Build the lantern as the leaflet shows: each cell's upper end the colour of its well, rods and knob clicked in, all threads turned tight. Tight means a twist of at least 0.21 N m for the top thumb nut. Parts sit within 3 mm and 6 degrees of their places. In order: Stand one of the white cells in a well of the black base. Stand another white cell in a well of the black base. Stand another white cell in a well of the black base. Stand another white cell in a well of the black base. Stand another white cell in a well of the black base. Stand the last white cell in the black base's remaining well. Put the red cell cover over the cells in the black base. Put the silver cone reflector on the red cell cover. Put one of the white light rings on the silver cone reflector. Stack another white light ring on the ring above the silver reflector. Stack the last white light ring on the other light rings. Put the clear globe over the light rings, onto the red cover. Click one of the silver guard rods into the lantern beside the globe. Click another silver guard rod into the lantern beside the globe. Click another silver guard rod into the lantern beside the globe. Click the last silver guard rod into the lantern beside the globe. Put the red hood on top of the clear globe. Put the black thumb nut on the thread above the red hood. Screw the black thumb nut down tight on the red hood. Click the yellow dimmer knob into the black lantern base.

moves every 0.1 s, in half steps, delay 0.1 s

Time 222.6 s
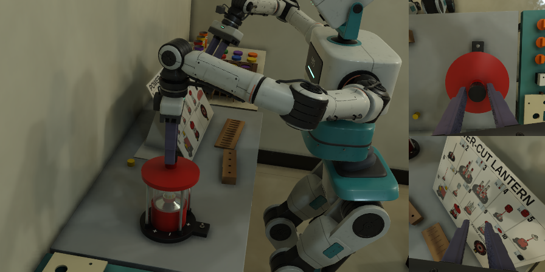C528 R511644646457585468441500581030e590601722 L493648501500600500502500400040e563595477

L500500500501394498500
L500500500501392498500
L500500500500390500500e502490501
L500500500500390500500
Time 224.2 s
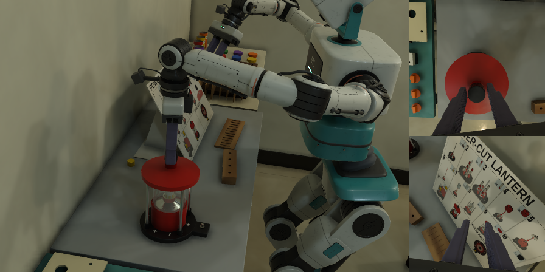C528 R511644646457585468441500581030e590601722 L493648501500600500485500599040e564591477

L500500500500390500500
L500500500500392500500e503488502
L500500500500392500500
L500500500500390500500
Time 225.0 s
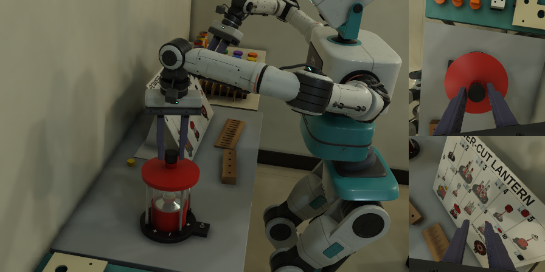C528 R511644646457585468441500581030e590601722 L493648501500600500403500476040e564588478

L500498500500418500500
L500500500500448500500
L500500500500490500500
L500500500500532500500
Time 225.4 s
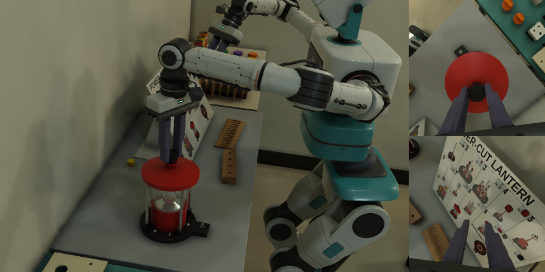C528 R511644646457585468441500581030e590601722 L493648501500600500434500425031e565586479

L500500500500570500500
L500500500500598500500
L500500500500608500500
L500500500500608500500
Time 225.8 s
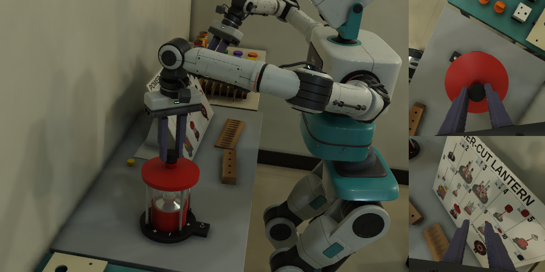C528 R511644646457585468441500581030e590601722 L493648501500600500407500462031e564587478

L500500500500608500500e500502500
L500500500499610502500
L498500499499610502500
L498500499500610500500
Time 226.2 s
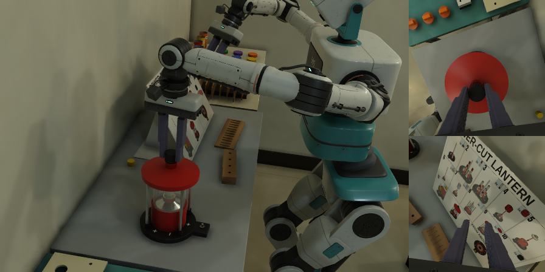C528 R511644646457585468441500581030e590601722 L493648501500600500410500543031e564589478

L498500499502608501500
L498500499502608501500
L497500501501610503500e502504497
L497500501502610501500
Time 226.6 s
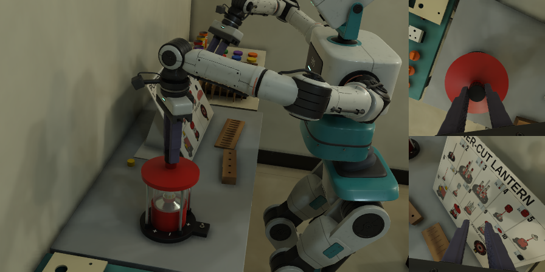C528 R511644646457585468441500581030e590601722 L493648501500600500471500596031e564591478

L497500501502610501500
L499502502502610501500
L499502502502608501500
L499500502502608501500e501502498
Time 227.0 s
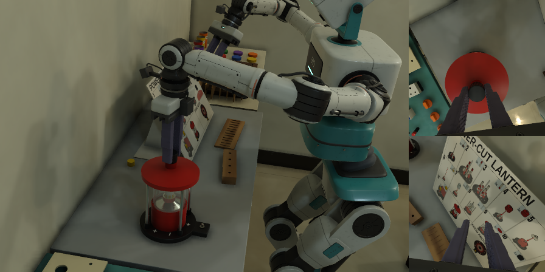C528 R511644646457585468441500581030e590601722 L493648501500600500551500586031e564592477

L498500503502610501500
L498500503502610501500
L498500503502610501500
L499500502500610500500
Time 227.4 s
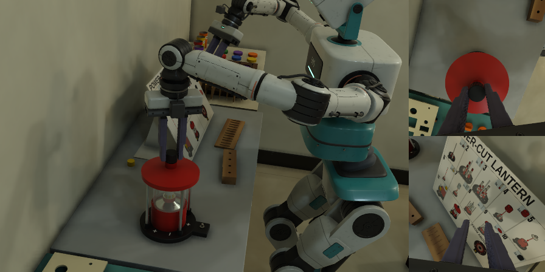C528 R511644646457585468441500581030e590601722 L493648501500600500598500520031e563593477

L501500503500610500500e500500500
L501502503502610501500
L501500503500610500500
L501502503500608500500
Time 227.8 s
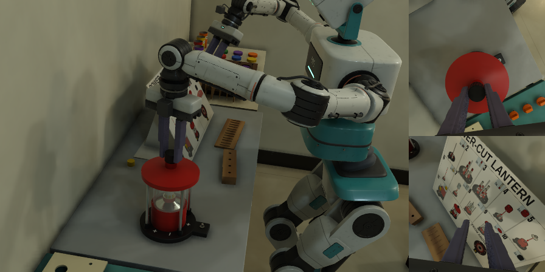C528 R511644646457585468441500581030e590601722 L493648501500600500581500441031e563594477

L501502503500608500500
L501502503500606500510
L502502501500584500509e500496500
L502500501500556500500
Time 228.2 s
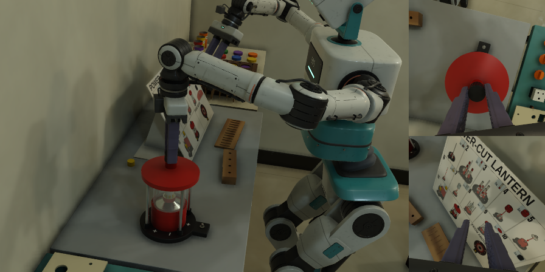C528 R511644646457585468441500581030e590601722 L493648501500600500512500401031e562596477

L500500500500528500500
hold
hold
hold
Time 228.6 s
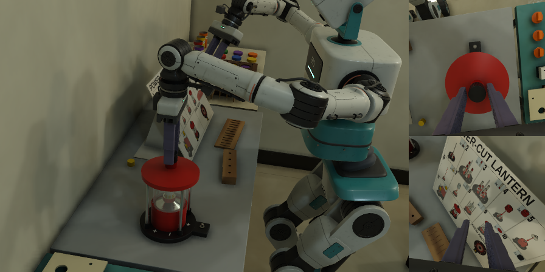C528 R511644646457585468441500581030e590601722 L493648501500600500486500401040e563595477

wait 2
L500500500500480500500
L500500500500458500500
L500500500500428500500
L500500500500404500500
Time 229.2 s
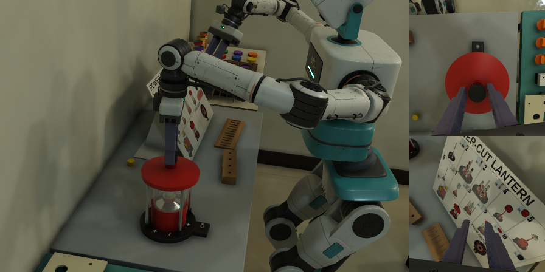C528 R511644646457585468441500581030e590601722 L493649501500600500501500400040e563595477

L500500500500394500500
L500500500500390500500
L500500500500390500500
L500500500500392500500e502490501
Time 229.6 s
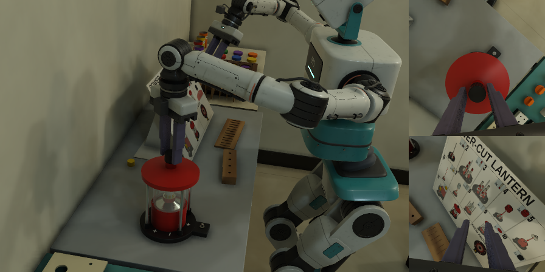C528 R511644646457585468441500581030e590601722 L493648501500600500571500430040e563595477

L500500500498392499500
L500500500498390499500
L500500500500390500500
L500498500499392502500
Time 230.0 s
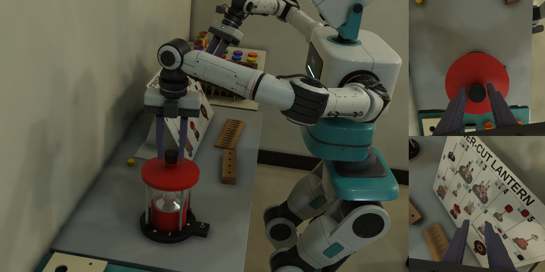C528 R511644646457585468441500581030e590601722 L493649501501600499600499505040e563593478

L500500500500392500500e503490502
L500500500500390500500
L500500500500390500500
L502500501500392500500
